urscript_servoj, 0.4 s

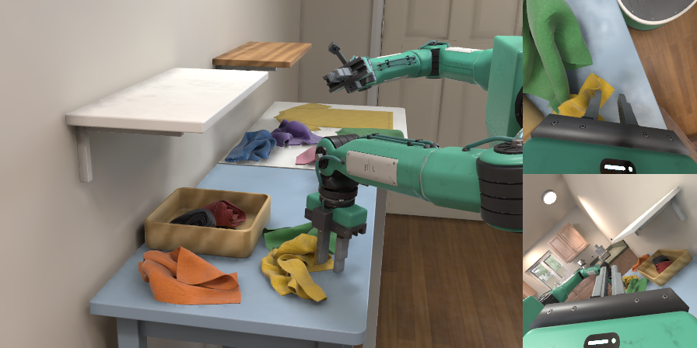R joints 83 67 -86 126 22 19 97, 509 -105 1095, 25 96 13, 84 -15 -52, 8. L joints 85 73 -96 124 81 -79 -76, 461 345 818, 5 -3 -100, -79 61 -6, 31. Torso joints 536. Base. Camera 376 1408 1328, 19 -93 -31, -98 -21 1
servoj([1.4480, 1.1684, -1.5077, 2.1916, 0.3838, 0.3264, 1.6863]) # right
rq_move(236) # right
servoj([1.4803, 1.2739, -1.6719, 2.1652, 1.4216, -1.3733, -1.3277]) # left
rq_move(183) # left
set_torso([0.536])
set_base([0.000, 0.000, 0.0000])

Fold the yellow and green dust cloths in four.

servoj([1.4484, 1.1674, -1.5083, 2.1902, 0.3834, 0.3267, 1.6868]) # right
rq_move(234) # right
servoj([1.4638, 1.2688, -1.6788, 2.1583, 1.4050, -1.3577, -1.3251]) # left
set_base([0.000, 0.000, -0.0005])
